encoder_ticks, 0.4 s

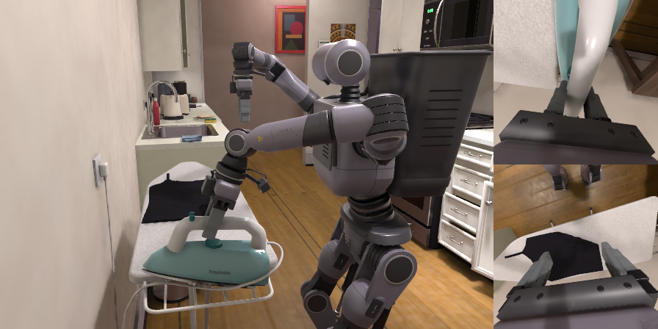R joints 133 16 -100 82 -50 98 -115, 399 -60 1198, 0 0 -100, 0 100 0, 94. L joints -43 120 36 95 99 -58 31, 518 424 1009, 37 3 -93, -8 100 0, 34. Torso joints 376. Camera 496 1227 1364, -8 -97 -25, -100 8 -1
3557,2228,911,2979,1481,3167,745,94,1554,3412,2453,3126,3176,1390,2400,34,376

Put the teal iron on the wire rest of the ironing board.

3557,2227,911,2981,1481,3166,747,94,1523,3398,2431,3139,3146,1434,2416,0,377
